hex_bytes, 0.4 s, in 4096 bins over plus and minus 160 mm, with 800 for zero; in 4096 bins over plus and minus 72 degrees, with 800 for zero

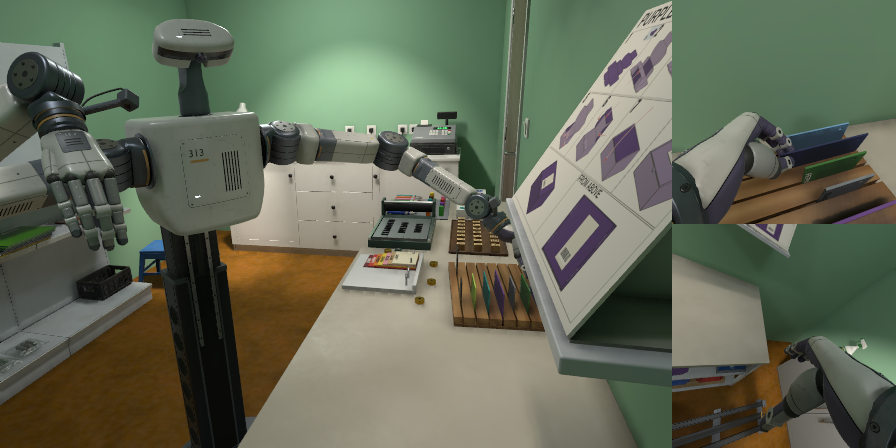R -331 176 596, 0 100 0, 64 0 -77, 96, tips 15 -12 123, 21 106 124, 4 106 125, -13 107 122, -28 104 102. L 481 481 1061, -3 82 -58, -99 6 14, 0, tips 15 -38 125, 24 -53 126, 6 -54 126, -10 -40 66, -21 -39 59. Base. Camera 559, -1 29 96, 100 5 0

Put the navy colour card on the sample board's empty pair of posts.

8008008008008008000008008008008008008008008008008008008008008008008597F4788800800800FFF8266FF7917ED85E7CF7F68707BD8018007C88098007D8800800800
